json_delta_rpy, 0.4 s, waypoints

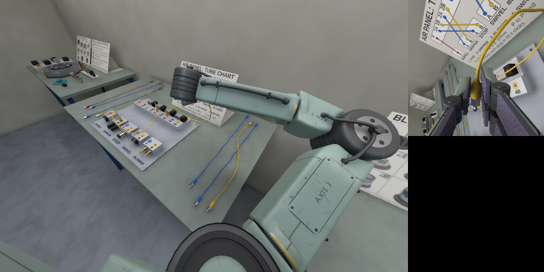R 719 249 1083, 78 35 -52, -40 -37 -84, 12. Base. Camera 234 25 1354, 69 21 -69, 30 -95 0

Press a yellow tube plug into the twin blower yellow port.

{"arm": {"position": {"x": -75.4, "y": 69.6, "z": -34.5}, "rotation": {"roll": -37.2, "pitch": -21.7, "yaw": 28.3}, "grip": 0.00}, "base": {"forward": -0.1, "left": 0.1, "turn_left": 0.0}}
